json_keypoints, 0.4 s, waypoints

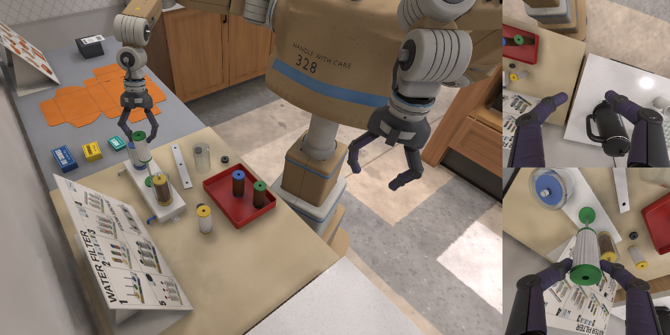R 444 -423 238, 30 18 -94, -51 86 0, 35, tips 0 -26 146, 0 25 146. L 405 237 463, 0 0 -100, -1 100 0, 54, tips 0 35 146, 0 -35 147. Base. Camera 871 255 888, -58 -37 -72, -56 82 4
{"right": {"points": [408.4, -444.5, 350.4, 458.3, -446.8, 237.9, 430.4, -399.9, 237.8], "thumb": [0.0, -26.4, 145.6], "index": [0.0, 24.7, 146.2]}, "left": {"points": [405.9, 236.4, 582.6, 405.2, 273.6, 462.8, 405.6, 200.0, 462.5], "thumb": [0.0, 35.3, 145.6], "index": [0.0, -34.9, 146.5]}, "base": [0.0, 0.0, 0.000]}

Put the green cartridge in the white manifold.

{"right": {"points": [409.1, -444.9, 290.5, 454.8, -440.6, 177.8, 434.0, -406.0, 177.9], "thumb": [0.0, -4.6, 137.7], "index": [0.0, -6.8, 133.3]}, "left": {"points": [405.5, 237.0, 582.0, 404.9, 273.9, 462.1, 405.3, 200.7, 461.9], "thumb": [0.0, 35.5, 145.6], "index": [0.0, -35.8, 146.6]}}
